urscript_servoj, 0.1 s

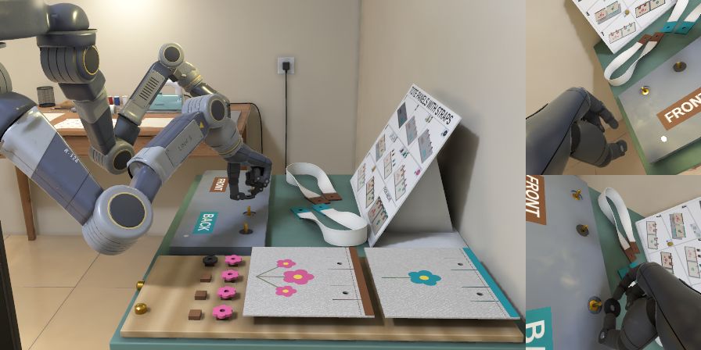R joints -1 48 -56 86 28 -77 11, 484 111 57, 8 -8 -99, 64 77 -1, 13, tips 18 27 107, 18 65 108, 7 45 62, -10 42 56, -22 42 51. L joints 78 34 -28 112 46 -107 -22, 372 442 127, 1 0 -100, -100 0 -1, 10, tips 16 -29 125, 15 -64 126, 7 -44 74, -10 -41 66, -22 -39 60. Torso joints 531. Base. Camera 567 -1020 473, -5 95 -30, 100 4 -1
servoj([-0.0192, 0.8369, -0.9811, 1.5019, 0.4834, -1.3453, 0.1873]) # right
rq_move(221) # right
set_thumb([0.018, 0.027, 0.107]) # right
set_index([0.018, 0.065, 0.108]) # right
set_middle([0.007, 0.045, 0.062]) # right
set_ring([-0.010, 0.042, 0.056]) # right
set_little([-0.022, 0.042, 0.051]) # right
servoj([1.3579, 0.5915, -0.4952, 1.9568, 0.7943, -1.8628, -0.3887]) # left
rq_move(229) # left
set_thumb([0.016, -0.029, 0.125]) # left
set_index([0.015, -0.064, 0.126]) # left
set_middle([0.007, -0.044, 0.074]) # left
set_ring([-0.010, -0.041, 0.066]) # left
set_little([-0.022, -0.039, 0.060]) # left
set_torso([0.531])
set_base([0.000, 0.000, 0.0000])

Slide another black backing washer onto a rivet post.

servoj([-0.0507, 0.8379, -0.9823, 1.4557, 0.4653, -1.3061, 0.1970]) # right
rq_move(255) # right
set_thumb([0.017, 0.030, 0.105]) # right
set_index([0.019, 0.059, 0.106]) # right
set_ring([-0.011, 0.043, 0.055]) # right
set_little([-0.021, 0.041, 0.051]) # right
servoj([1.3575, 0.5913, -0.4952, 1.9586, 0.7947, -1.8638, -0.3871]) # left
rq_move(230) # left
set_middle([0.007, -0.043, 0.073]) # left
set_ring([-0.010, -0.041, 0.065]) # left
set_little([-0.021, -0.039, 0.060]) # left
set_base([0.000, 0.000, -0.0002])
